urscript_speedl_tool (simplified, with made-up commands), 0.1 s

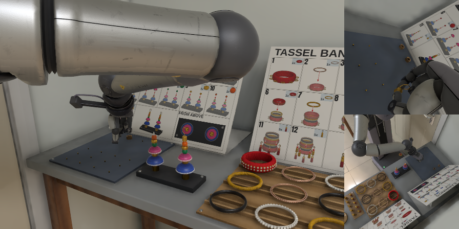R -146 287 721, -10 99 0, 3 0 100, 1, tips 15 28 90, 15 46 92, 6 37 56, -8 35 50. Base. Camera 1143, -1 29 96, 100 3 0

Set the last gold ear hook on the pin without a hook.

speedl(in_tool([-0.060, -0.033, -0.057, -0.06, 0.05, 0.52]), a=5)
rq_move(254)
set_thumb([0.000, 0.000, 0.000])
set_index([0.000, 0.000, 0.000])
set_middle([0.000, 0.000, 0.000])
set_ring([0.000, 0.000, 0.000])
set_base([0.000, 0.000, 0.00])
